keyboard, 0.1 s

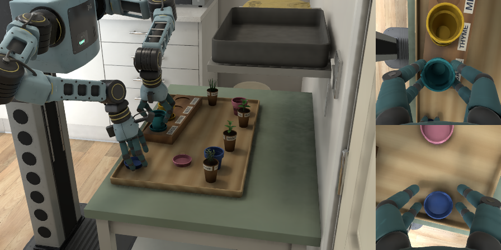R -160 677 1153, 29 96 1, 5 0 -100, 64, tips 19 -40 131, 19 40 131, -19 40 131, -19 -40 131. L -112 628 1338, 6 96 28, 98 0 -19, 40, tips 18 28 131, 19 -28 131, -19 -29 131, -19 29 131. Base. Camera 712, -1 45 90, 100 2 0

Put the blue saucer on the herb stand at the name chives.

L> x15
